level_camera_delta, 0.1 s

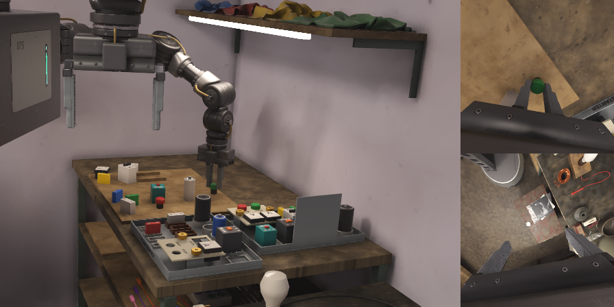R -158 180 851, 0 100 0, 99 0 17, 110. L -13 568 1807, 0 100 0, 88 0 -47, 25. Camera 628, 2 25 97, 100 -7 0

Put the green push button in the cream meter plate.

R500500500 L496458479500506500489
